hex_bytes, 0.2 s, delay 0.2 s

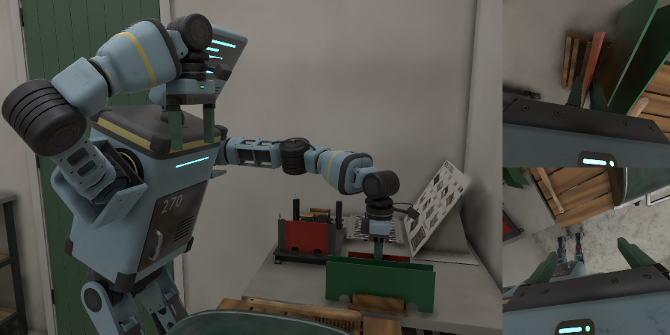R -118 90 823, 0 100 0, -41 0 -91, 110. L 327 440 1010, 0 100 0, -28 0 -96, 15. Base. Camera 532, 0 18 98, 100 2 0

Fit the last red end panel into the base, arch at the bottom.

8008008008008008000008028047E0800800800FFF800800800
